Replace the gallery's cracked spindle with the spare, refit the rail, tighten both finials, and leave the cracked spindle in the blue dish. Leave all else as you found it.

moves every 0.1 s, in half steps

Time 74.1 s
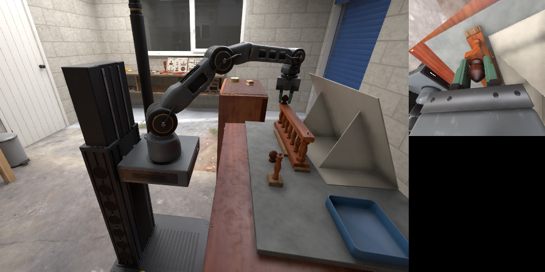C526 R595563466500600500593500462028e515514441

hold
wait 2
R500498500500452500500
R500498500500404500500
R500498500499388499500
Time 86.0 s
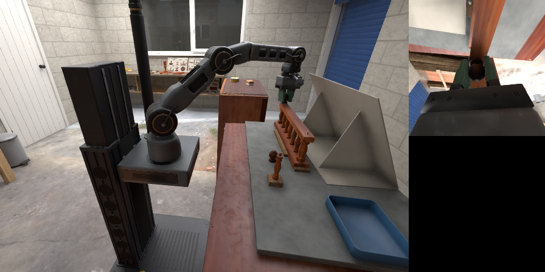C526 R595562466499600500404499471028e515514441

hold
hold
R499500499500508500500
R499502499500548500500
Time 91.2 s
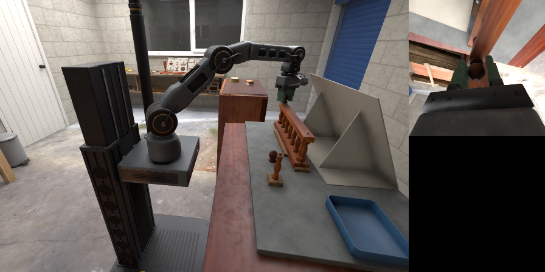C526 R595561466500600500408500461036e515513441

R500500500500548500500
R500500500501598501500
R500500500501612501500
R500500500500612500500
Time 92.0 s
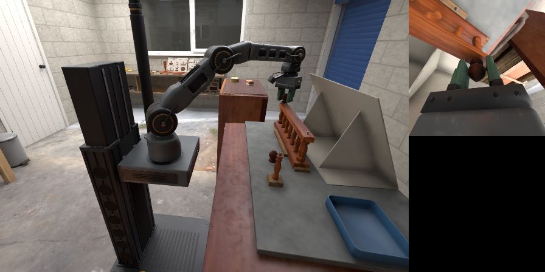C526 R595561466500600500451500587036e515514441

R500500500500612500500
R500500500501612501500
R499500499503614500500
R500500500503614500500
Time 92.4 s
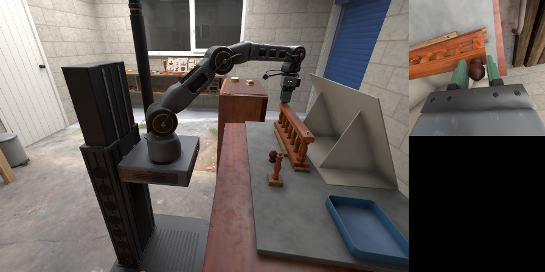C526 R595561466500600500535500594036e515514441

R500500500501614501500
R501500499500612500500
R500500500500612500500
R499498501501614501500
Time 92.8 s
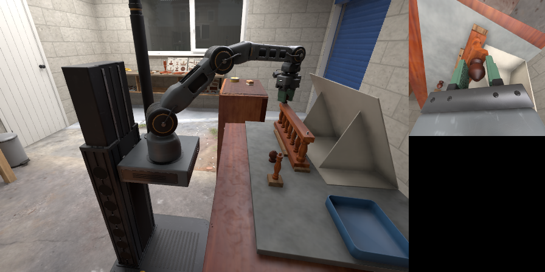C526 R595561466500600500594500533036e515514441

R500500500501614501500
R501500499500606500464
R500500500501566499500
hold
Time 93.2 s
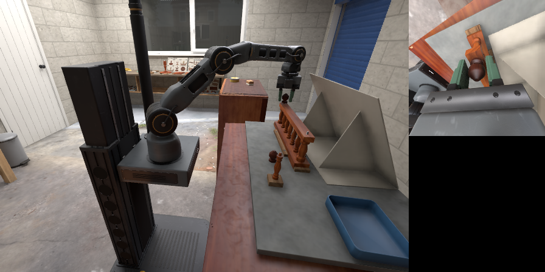C526 R595561466500600500593500463036e515514441

R500500500500502500500
hold
hold
R500500500500492500500
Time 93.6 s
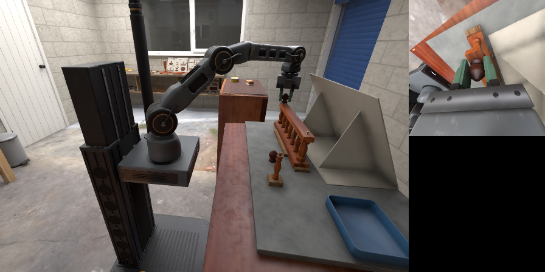C526 R595561466500600500592500462028e515514441

R500500500500452500500
R500500500499408499500
R500500500499390499500
R500500500499386499500
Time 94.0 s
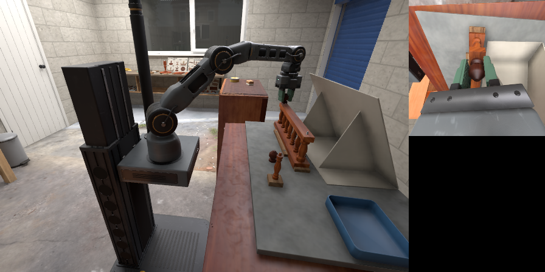C526 R595561466500600500598500519028e515514441

R500500500499386499500
R500500500499388499500
R500500500499388499500
R500500500499386499500
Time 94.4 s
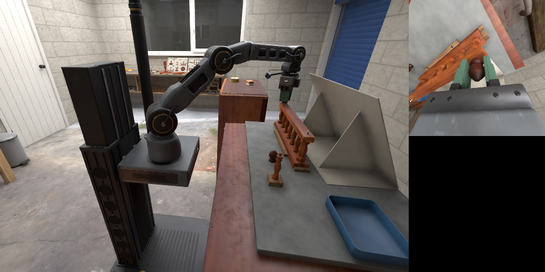C526 R595561466500600500549500587028e515514441

R500500500499386499500
R500500500497386500500
R500500500497386500500
R501500501499386499500
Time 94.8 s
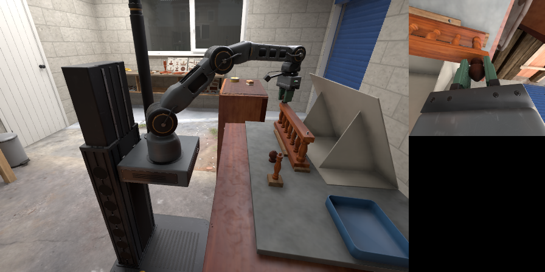C526 R595561466499600500464499593028e515514441

R501500501499388499500
R501500501497388497500
R501500501497386497500
R501500501499386499500
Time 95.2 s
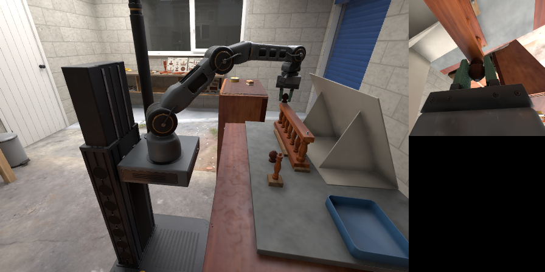C526 R595561466500600500405500532028e515514441

R501500501499386499500
R500498500499394499500
R500496500499436499500
R500494500500478500500
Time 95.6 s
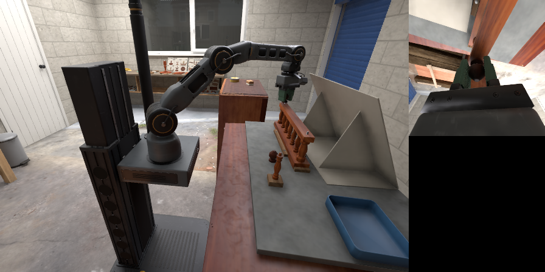C526 R595560466500600499407500463028e515514441

R500494500
R500498500
hold
hold
R493484502500508500500
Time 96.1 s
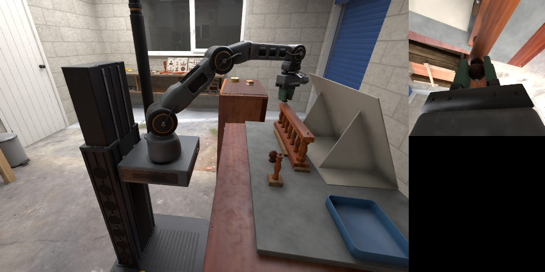C526 R595560466500600500408500461028e515514441

R480470501500522500500
R452476506501556499500
R427492507501586501500
R421502507501602501500
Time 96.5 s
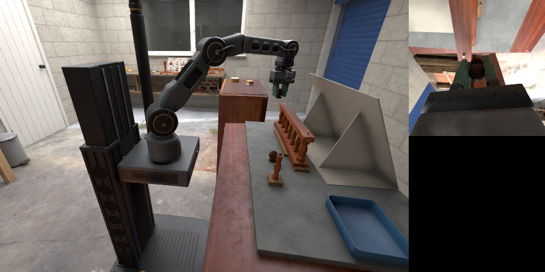C526 R585556467500600500400500501028e505505440

R432514504501606501500
R453528498501608501500
R471540496501608501500
R487550494501608501500
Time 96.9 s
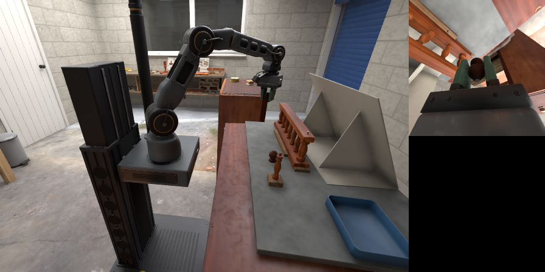C526 R574562467500600500433500574028e496498438

R497558492501606501500
R500564492501592501500
R501570493500578500500
R501572496500556500500
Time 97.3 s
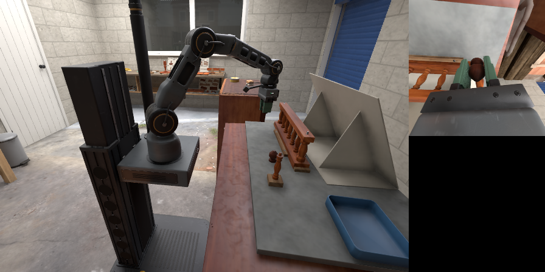C526 R574576466500600500498500600028e498500438

R500574497501534499500
R499568499501518499500
R500556500500510500500
R500538500
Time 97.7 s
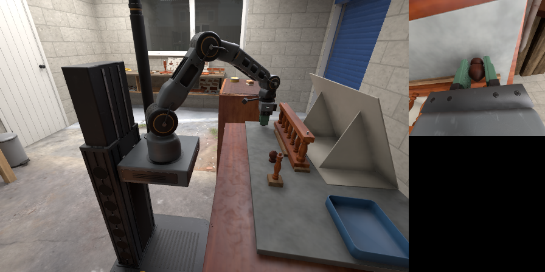C526 R574591466500600500516500599028e503503439

R500520500
R500506500
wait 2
R500502500500500500518
hold
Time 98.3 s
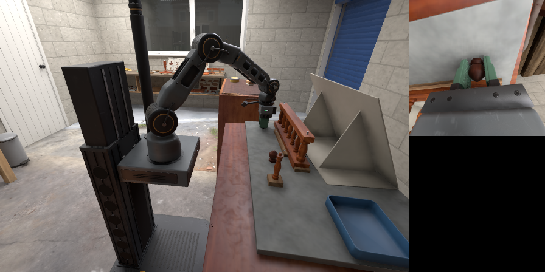C526 R574593466500600500516500599028e504504440

hold
hold
hold
hold
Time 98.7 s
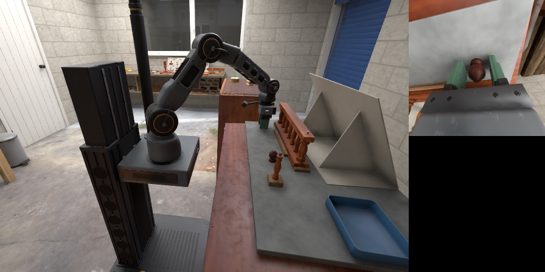C526 R573593466500600500516500599046e504504440

hold
hold
R500474500
R500446497500502500500
R501422490500514500500
